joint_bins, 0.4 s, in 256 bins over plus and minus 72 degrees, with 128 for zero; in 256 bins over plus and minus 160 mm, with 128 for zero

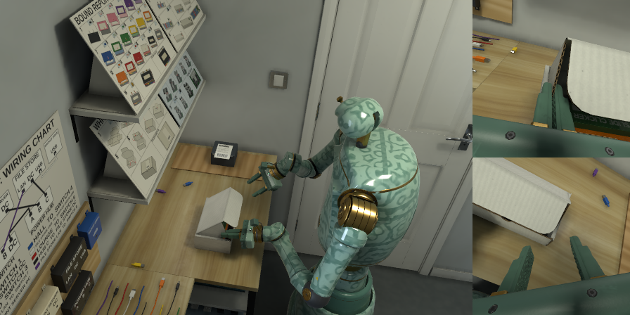R joints 30 18 -46 135 48 -132 56, 438 -91 184, 68 8 -73, 52 -75 41, 51. L joints 19 23 -56 107 -32 -74 100, 511 113 102, 98 5 -20, 5 -100 0, 2. Torso joints 317. Base. Camera 289 1261 1375, 13 -78 -61, -98 -20 5

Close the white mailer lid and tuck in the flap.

156 120 132 95 191 102 110 142 128 128 128 128 128 128 128 0 127 128 128 128
